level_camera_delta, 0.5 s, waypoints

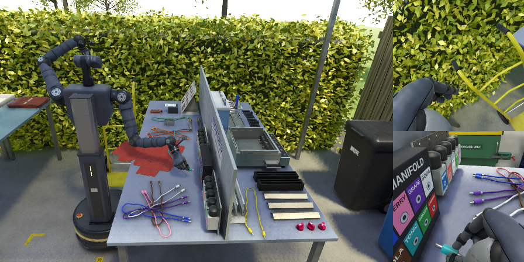R -18 1007 1429, 61 80 -2, -4 1 -100, 0, tips 18 37 124, 16 57 125, 6 45 63, -10 43 56, -22 42 51. L -903 492 2212, 0 100 0, 6 0 -100, 96, tips 15 12 123, 21 -106 124, 4 -106 125, -13 -107 122, -28 -104 102. Base. Camera 1081, 2 45 89, 100 -4 0

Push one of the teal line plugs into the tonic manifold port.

R532513487500493500500t500531484i507468482m500500500r500500500l501499500 L500500500 B500500500
